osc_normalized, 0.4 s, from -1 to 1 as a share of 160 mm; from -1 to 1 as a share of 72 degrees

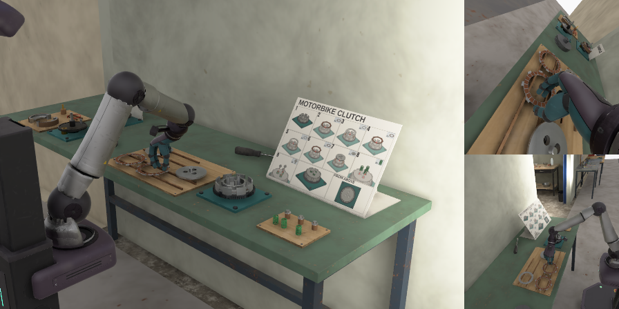R 506 165 36, 0 0 -100, 1 100 0, 26, tips 15 27 124, 24 67 125, 6 68 125, -10 40 66, -21 39 59. Base. Camera -635 -1314 787, 66 66 -36, 70 -71 0

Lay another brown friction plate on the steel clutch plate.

[0.000, 0.002, -0.022, 0.000, 0.000, 0.000, 0.44, 0.000, 0.000, 0.000, 0.000, 0.000, 0.000, 0.000, 0.000, 0.000, 0.000, 0.000, 0.000, 0.000, 0.000, 0.000, 0.000, 0.000, 0.000]
